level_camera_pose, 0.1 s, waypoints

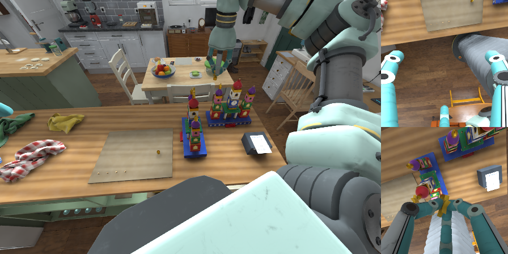R 108 245 504, 0 100 4, 72 3 -69, 2, tips 0 -10 145, 5 7 145, -4 7 144. L -384 139 120, 0 100 0, 90 0 44, 142, tips 0 82 147, 71 -41 147, -71 -41 147. Base. Head -26 49. Camera 671, 0 76 65, 100 0 0
R527561376500600504572503431002t500500500i500500500m500500500 L404535280500600500590500544142t500500500i500500500m500500500 B500500500 E500500

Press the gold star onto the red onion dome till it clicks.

R533563382501600504564502423054t500538467i461474448m538473450 B500501500 E505499
